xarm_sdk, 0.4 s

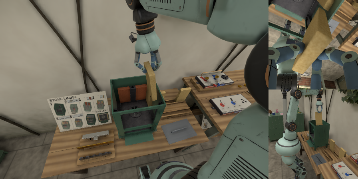R 388 62 598, -11 -20 -97, 0 -98 20, 17, tips 0 -24 146, 6 11 141, -6 11 141. Base. Head -10 49. Camera 48 196 875, 64 -12 -76, -18 -98 0
arm.set_servo_cartesian([388.0, 62.2, 598.3, 168.5, 6.3, -1.5])
arm.set_gripper_position(100)
arm.move_thumb(0.0, -23.7, 146.1)
arm.move_index(5.9, 11.1, 141.1)
arm.move_middle(-6.1, 11.2, 141.1)
base.move(0.0, 0.0, 0.0)
head.move(-10.4, 49.1)

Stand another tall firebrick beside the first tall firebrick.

arm.set_servo_cartesian([388.6, 70.8, 505.9, 167.5, 5.7, -5.9])
arm.set_gripper_position(14)
arm.move_thumb(0.0, 1.4, 133.3)
arm.move_index(-7.4, -4.0, 129.1)
arm.move_middle(7.5, -4.0, 129.2)
head.move(-10.6, 49.1)
